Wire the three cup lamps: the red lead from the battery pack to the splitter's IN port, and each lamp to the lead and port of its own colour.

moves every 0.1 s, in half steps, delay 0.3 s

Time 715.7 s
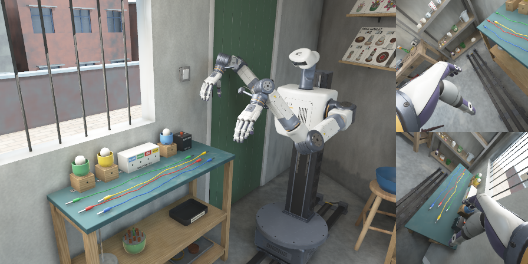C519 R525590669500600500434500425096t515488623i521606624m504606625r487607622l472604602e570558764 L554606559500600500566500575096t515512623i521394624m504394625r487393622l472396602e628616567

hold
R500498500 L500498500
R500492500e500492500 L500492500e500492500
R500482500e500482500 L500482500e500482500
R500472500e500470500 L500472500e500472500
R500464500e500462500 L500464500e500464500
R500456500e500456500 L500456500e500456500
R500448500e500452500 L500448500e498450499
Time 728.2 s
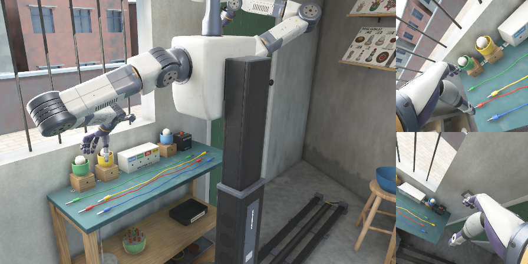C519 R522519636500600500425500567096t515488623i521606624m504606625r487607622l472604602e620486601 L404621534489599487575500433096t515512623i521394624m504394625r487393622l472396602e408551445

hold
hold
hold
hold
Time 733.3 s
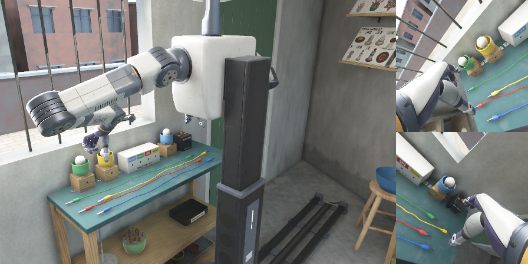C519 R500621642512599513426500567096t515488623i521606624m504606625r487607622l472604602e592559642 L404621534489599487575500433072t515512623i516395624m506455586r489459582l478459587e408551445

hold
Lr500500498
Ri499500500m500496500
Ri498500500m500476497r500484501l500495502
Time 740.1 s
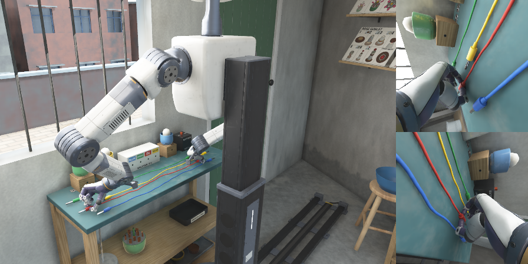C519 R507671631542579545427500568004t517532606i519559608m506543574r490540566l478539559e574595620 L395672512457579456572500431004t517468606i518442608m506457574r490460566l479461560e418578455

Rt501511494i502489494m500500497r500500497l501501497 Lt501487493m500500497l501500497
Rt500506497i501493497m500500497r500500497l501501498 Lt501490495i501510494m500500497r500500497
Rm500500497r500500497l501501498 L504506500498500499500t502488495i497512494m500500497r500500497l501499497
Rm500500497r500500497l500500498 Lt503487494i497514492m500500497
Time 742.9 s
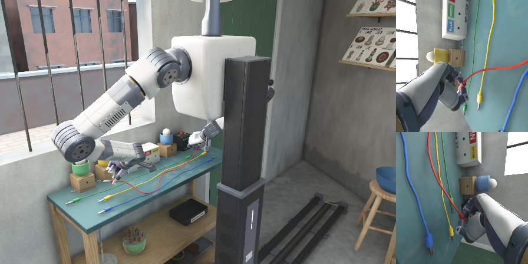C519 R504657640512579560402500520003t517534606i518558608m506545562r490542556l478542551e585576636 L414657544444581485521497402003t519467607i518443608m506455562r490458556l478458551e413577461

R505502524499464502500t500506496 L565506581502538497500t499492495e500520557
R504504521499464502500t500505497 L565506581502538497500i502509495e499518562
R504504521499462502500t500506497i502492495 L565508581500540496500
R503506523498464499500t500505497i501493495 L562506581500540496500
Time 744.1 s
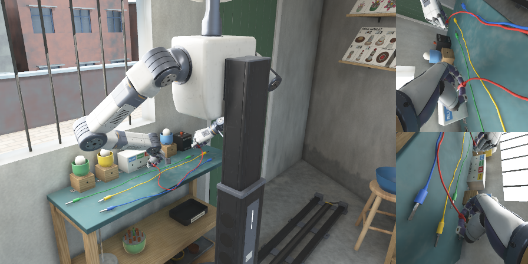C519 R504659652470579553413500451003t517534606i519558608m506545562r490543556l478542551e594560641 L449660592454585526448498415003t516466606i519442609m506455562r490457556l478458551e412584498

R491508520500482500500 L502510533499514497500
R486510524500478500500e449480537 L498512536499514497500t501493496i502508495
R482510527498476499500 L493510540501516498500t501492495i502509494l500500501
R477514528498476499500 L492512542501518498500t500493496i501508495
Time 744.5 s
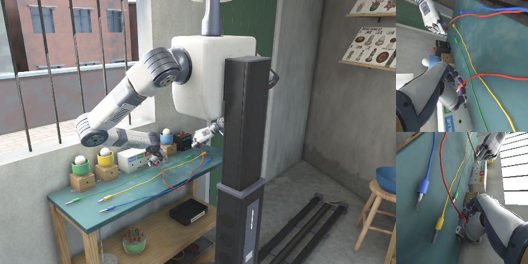C519 R503660655465579550419500442003t517534606i518558608m506545562r490543556l478542551e591558643 L450661598458585531440499420003t517466607i518442609m506455562r490457556l478458550e411583504

R479510525498482499500 L494510535501514498500i501508495
R489506515 L495506520t500492496i502509495
R498502503 Lt500493496
hold
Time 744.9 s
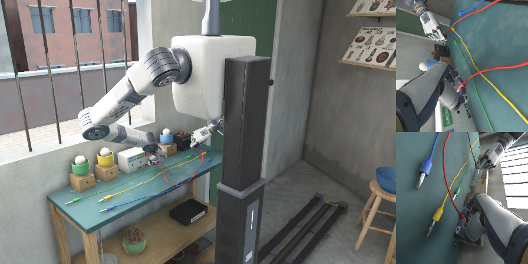C519 R499663660457579543429500430003t517534606i518558608m506545562r490543556l478542551e580555651 L449664606462586535431500428003t518466606i518442608m506455562r490457555l478458551e411580512

Li501508495l501500500
hold
hold
hold
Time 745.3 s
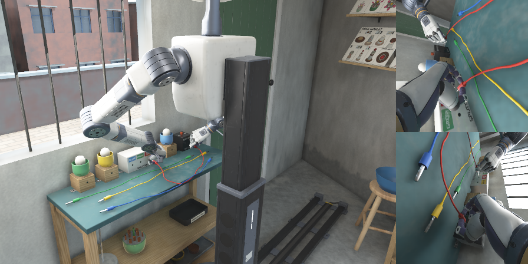C519 R498663661457580542430500428003t517534606i518558608m506545562r490543556l478542551e576554652 L449664607463586536430500429003t517466606i519442609m506455562r490457555l478458551e411579515

hold
R495500504e487498506 L496500500
R488502509e479498509 L489502503
R481502512e473496510 L484502507
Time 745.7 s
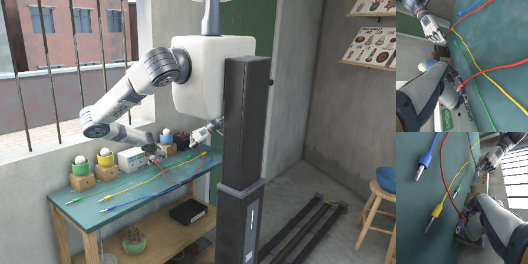C519 R498663661457580542430500428003t517534606i518558608m506545562r490543556l478542551e576554652 L449664607463586536430500428003t517466606i519442608m506455562r490457555l478458551e411579515

R485502514502498501500 L484500512
R485500514504496505500 L488498514507500508500
R488500514508496509500 L489496515515496518500
R488498516510496510500 L489496515520494521500t501492496i502509494r499500500
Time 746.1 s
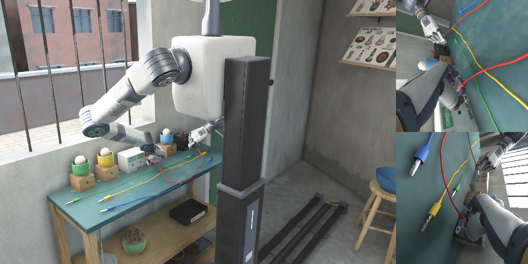C519 R496664663457580542430500428003t517534606i518558608m506545562r490543556l478542551e573554654 L447665608463586536430500428003t517466606i519442608m506455562r490457555l478458551e410579515

R489498515510494510500 L487494515520494521500t500493497i501509495
R489498515508496507500t500506497i502492496 L489496512514496515500
R491500508t499508496i502490495 L491498508t500491496i501510495
Rt499509495i502489494 Lt500489494i502511494
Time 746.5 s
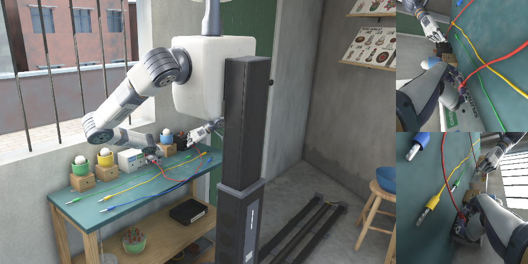C519 R493663666451575545433500426003t518534606i518558608m506545562r490543556l478542551e572555653 L444664611454578543432500427003t518466606i519442608m506455562r490457555l478458551e414584512

Rt500511494i502488492 Lt501487493i503513492
Rt501513493i503486491 Lt501486492i503514491
Rt501514492i503485490 Lt501484491i503516490
Rt501512493i503486491 Lt501483490
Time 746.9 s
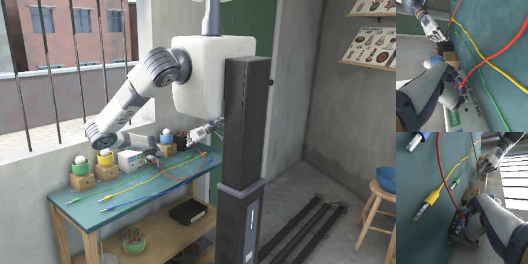C519 R492663667449573546434500425003t517534606i518558608m506545562r490543556l478542551e571556653 L443663612449573546433500426003t518467607i518442608m506455562r489457555l478458551e417588509

Rt501514492i504485490
Ri503485490 Li502516489
Rt500507496i502492495 Lt500491495i500509495
Rt499500500i500499500 Lt500501500i500501500
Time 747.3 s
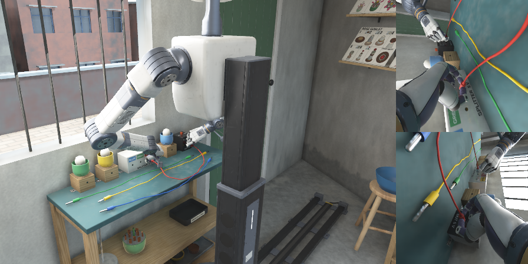C519 R492663667449573546434500425003t517534606i518558608m506545562r490543556l478542551e571556653 L443663612449573546433500426003t518467607i520443608m506455562r489457555l478458551e417588509

Rt500497501i499502500 Lt500503501i500498500
Rt500495501i499504500 Lt501505501i501496500
Rt500495501i499505500 Lt500506500i500492500m500501503r500501502l500501501
Rt500498500i499504500m500500501r500500501 L500502500t500503499i499493499m500502507r500502506l501502505
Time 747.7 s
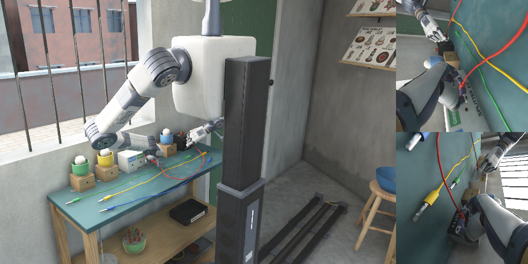C519 R492663667449573546434500425003t518534606i519559608m506545562r490543556l478542551e571556653 L443663612449573546433500426004t518467607i519442608m506455562r489457555l478458551e417588509

Rm500499505r500499502l500499504 Lt499500499i498496499m500501508r500501504l500501503
Ri500501500m500499506r500498506l500499503 Lm500501507r501502504l501502506
R505500496i500501500m500500506r500499504l501498506 L505500496i499501500m500500505r500501505
R510502490m500500506r500499506l500499504 L510502490t500499500m500500504r500501505
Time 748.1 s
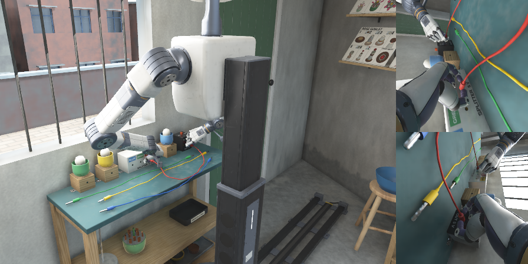C519 R492663667449573546433500425011t517529607i518564608m506545563r490543556l478542551e571556653 L443663612449573546433500426012t518473607i519435608m506456567r490459559l478460554e417588509

R517502487m500500505r500499505l500500503 L516502484r500500504l500500502
R519502483m500499504l500500502 L521502484
R515500486m500500502 L516502488
Rm500500501r500500501 L508502493
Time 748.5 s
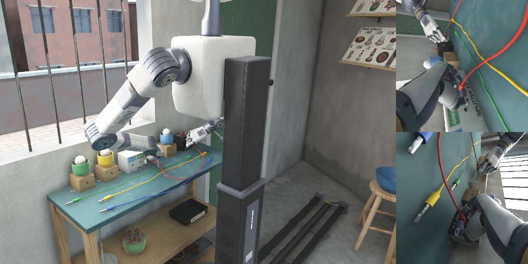C519 R493663666449573546433500425010t518529607i518565608m506544571r490541562l478539557e572556653 L444663611449573546433500426010t517471606i517435608m506457573r490460564l479461558e417588508

Rm500500501l500500501 Le495496504
hold
hold
hold
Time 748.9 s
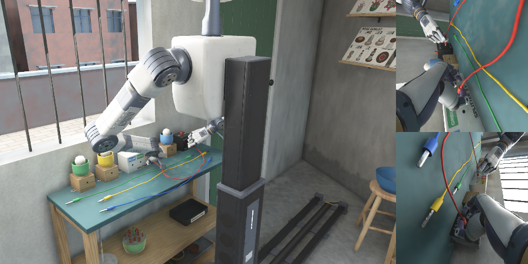C519 R495663664449573546433500425010t518529607i518565608m506544574r490540565l478539559e575556652 L447664609449573546433500426010t518471606i517435608m506457574r490460566l478461559e418589506

Rt500505500i501495500 Lt500496500i501505500
hold
R499502502i500495500 L499500502t500496500
Ri500495500 Li500505500
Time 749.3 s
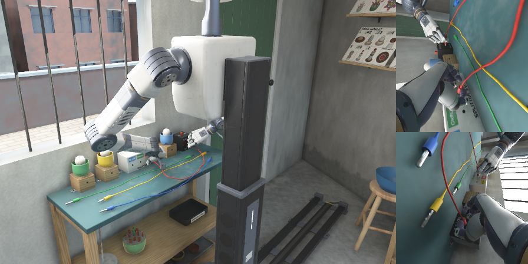C519 R495663664449573546433500425010t518529607i518565608m506544574r490540566l478540559e575556652 L447664609449573546433500426010t518471606i517435608m506457574r490460566l478461559e417589507

Rt500501500i500495500 Lt500498500i500505500
Rt500501500i501495500 Lt500498500i500505500
Rt500502500i501495500 Lt500497500i501505500
Rt500503500i501495500 Lt500497500i501505500
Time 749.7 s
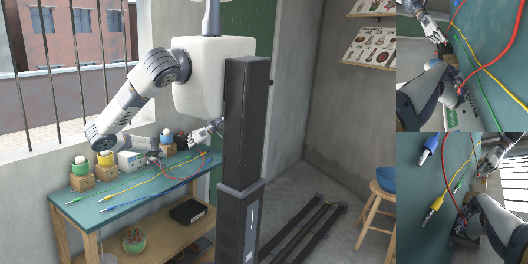C519 R495664664449573546433500425002t518534607i518559608m506544574r490540566l478540559e574556652 L447664609449573546433500426003t518466607i518441608m506456574r490460566l478461559e417589507

Rt500504500i500499500 Lt500497500
Rt500502498i500496498 Lt500498498i500503498
Rt501510494i502490493m500500497r500500498l501500498 Lt501490494i502510494m500500497r500500498l501500498
R500500500t502515490i503484489r500500497 Lt502484490i503516489r500500497
R499500502t502517489i504483488m500500497l501500497 Lt502482489i504517488m500500497l501499497
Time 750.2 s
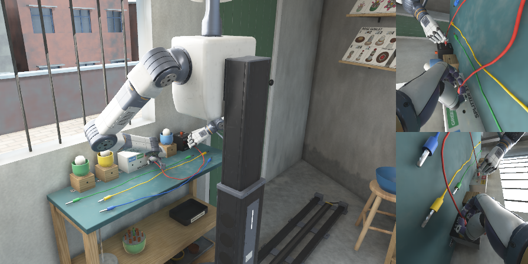C519 R495663664449573546434500425000t518536607i519554609m506544574r490540566l478540559e574556652 L447663609449573546433500426000t518464607i519446609m506456574r490460566l478461559e417589507

R495498504m500500497r500500497 L495500504t502484491i503515490m500500497r500500497
R491498508m500500497r500500497l500500498 L488500509t501488494i502511493m500500497r500500497l501499498
R486498513t502516491m500500497l500500498 L483500513t501490495i502509494m500500497l500500498
R481498517i503485490m500500497r500500497l500500498 L479500516t501489495i502510494m500500497r500500497l500500498
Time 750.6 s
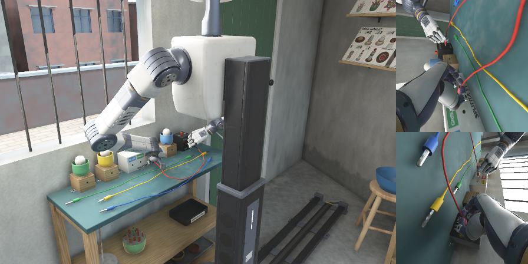C519 R495664664449573546433500425000t517538606i519552608m506544571r490540563l479540557e574556652 L447664609449573546433500426000t518464607i519447608m506456571r490460563l479461557e417589507

R476496521 L476500521t501488494i502512493m500500497l500500498
R474496525m500500497r500501497l500501498 L471498523t501486493i503513492m500500497r500499497l500499498
R471496527 L470498524t501484492i503515491m500500497l500499498
R467496530m500500497l500501498 L470498524t502483490i504516489l500499498
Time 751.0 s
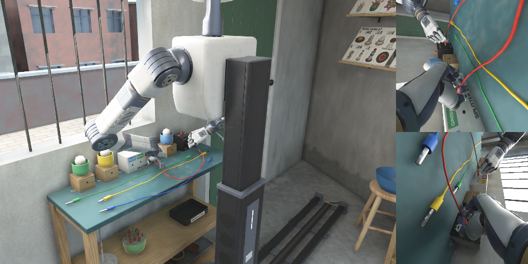C519 R495664664449573546434501425000t518538605i519552607m507544568r491540560l479540555e573557653 L446664610450574546433500426000t518463606i519448608m506456568r490460560l479460554e417588508

Rm500501498r499501499l500501498 L474498522m500499498r499499499
Ll500499499
Lr500499499
R484496516m500501499r500501499 L479496516
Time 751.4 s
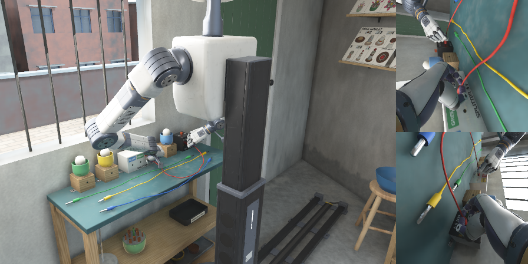C519 R492664666449573546434501425000t518538604i520552607m507544565r491541558l479541553e571557653 L444664612450574546432500426000t518463605i519448607m506456564r490459557l478459552e417588509

R493496508 L490496506
R504496498499500502500 L500496496i503515490r500499499
R505496496 L503498495
L502498497
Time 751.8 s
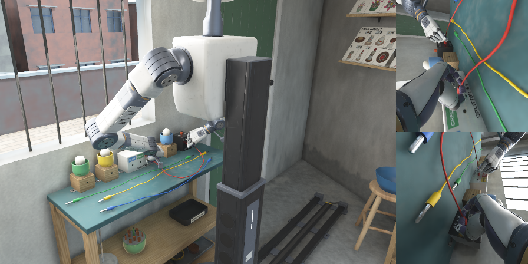C519 R492664666449573546434501425000t518538604i520552606m507545563r490542557l478541551e570557653 L444664612450574546432500426000t518463605i519448607m506455563r490458556l478458551e417588510

Lt501487494i502512493
Lt500492496i501508495m500499499r499499499l500500499
Lt500492497i501508496
Lr500499500
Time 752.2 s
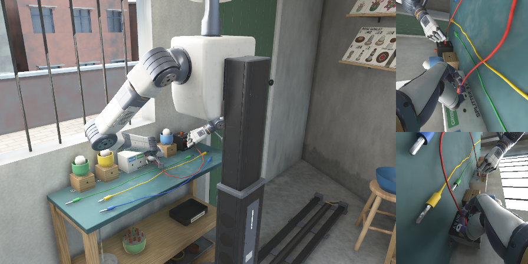C519 R493664666449573545434500425000t518538605i519552608m507546562r490542556l478541551e572556653 L444664612449573546433500426000t518463605i519448608m506455563r490457556l478458551e417588508

Lt500492496
hold
hold
Lt500491496m500501501l501500501
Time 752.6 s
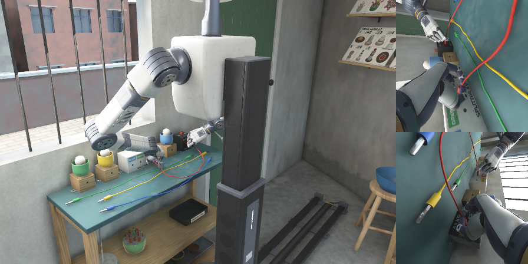C519 R493664666449573545434500425000t518538605i519552608m507546562r490542556l478541551e572556653 L444664611449573546433500426000t518463606i524449608m506454562r490457555l478458550e417588508

hold
L502500497
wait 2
Lt500489494i497508494
Lt501487493i498510493
Lt501486492i499512491
Lt502484491i502514490
Rt502514492i503486491m500499501r500501500 Lt502487492i503512491m500500501r500501501
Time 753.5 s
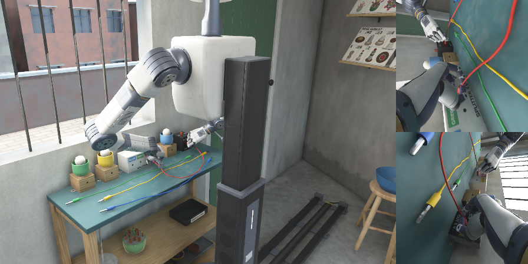C519 R493664666449573545434500425000t518538605i519552608m507546562r490542556l478541551e572556653 L444664611449573546433500426000t518463606i523449608m506455563r490456556l478458551e417588508

Rt501504497i501497496m500499505r500499502l500499501 Lt501496497i501501496m500502503r499500503l501502502
Rt500494500i499510499m500499507r500499505l501498505 Lt500505500i499489499m500500506r500504506l501503505
Rt500492500i498514500m500497507r500498509l501498508 L503498499t500510501i498486500m500501507r500504507l501502508
Rt500489501i498515500m500499508 Lt500509500i498486501m500500506r500502507l500501506
Ri498508501 Lt500507501i499493501m500500506r500500504
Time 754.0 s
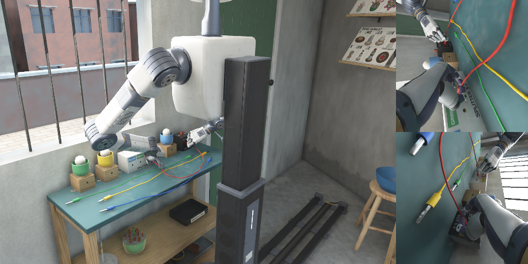C519 R493664666449573545434500425000t518538606i519553608m507545564r490542557l478541551e572556653 L444664611449573545433500426000t517463606i519448608m506456564r490457557l479458551e417588508

R500500500t500496501i500502500r500500502l500500502 Lt500503500r500500502l500500502
Rl500500501 Lr500500501
Ri500499500 Li500501500
hold
